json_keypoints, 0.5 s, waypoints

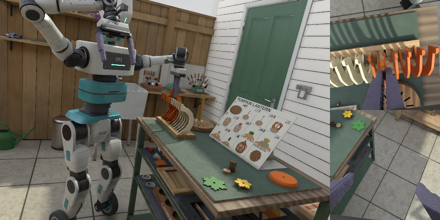R 442 -252 402, 49 -9 -87, -17 -99 0, 128. L 382 273 221, 1 0 -100, -87 49 -1, 5. Base. Camera 1191 -903 459, -57 78 -24, 77 61 16
{"right": {"points": [382.3, -241.3, 505.4, 454.1, -179.0, 401.3, 428.9, -324.8, 401.9]}, "left": {"points": [381.5, 273.3, 341.3, 371.5, 279.6, 221.2, 393.3, 267.3, 221.3]}, "base": [0.0, 0.0, 0.000]}

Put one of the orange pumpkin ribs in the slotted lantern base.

{"right": {"points": [382.3, -241.2, 505.0, 454.1, -178.9, 400.8, 428.9, -324.7, 401.4]}, "left": {"points": [434.3, 437.7, 370.2, 426.1, 443.0, 250.2, 444.3, 433.7, 250.2]}}
